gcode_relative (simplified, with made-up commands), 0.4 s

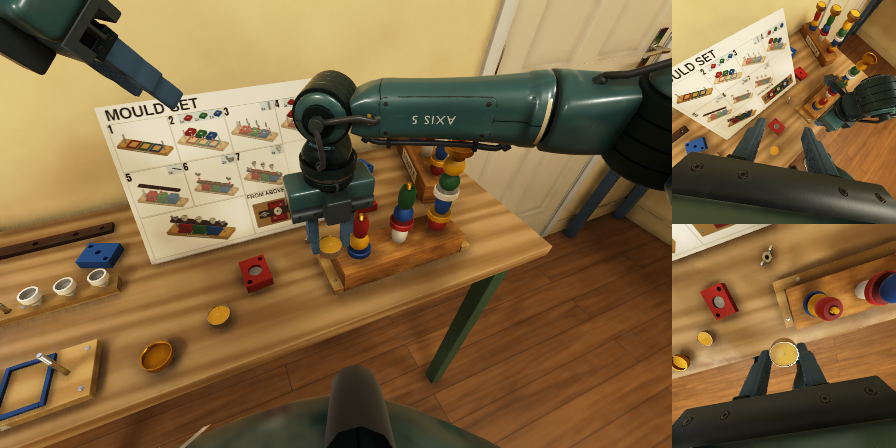R 435 31 150, 0 0 -100, 36 -93 0, 37. L 428 214 379, 50 -30 -81, -50 -86 1, 51. Base. Camera 111 4 504, 71 4 -70, 5 -100 0

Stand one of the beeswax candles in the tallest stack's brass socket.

T1 G91 G1 X29.9 Y-68.7 Z55.5 A0.0 B0.0 C0.0 S35.1
